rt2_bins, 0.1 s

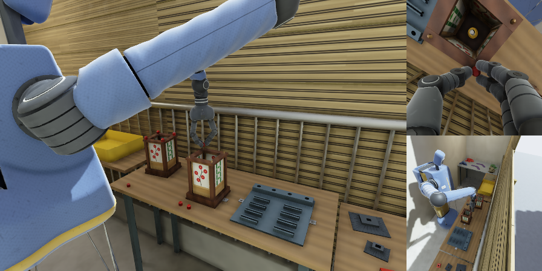R 653 -41 234, 1 -2 -100, -71 71 -2, 6, tips 0 -15 176, 15 12 178, -15 14 178. Base. Camera -55 -762 595, 67 68 -31, 70 -71 -4

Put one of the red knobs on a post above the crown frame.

0 128 128 127 128 128 128 255 128 128 128 128 128 128 128 128 128 128 128 128
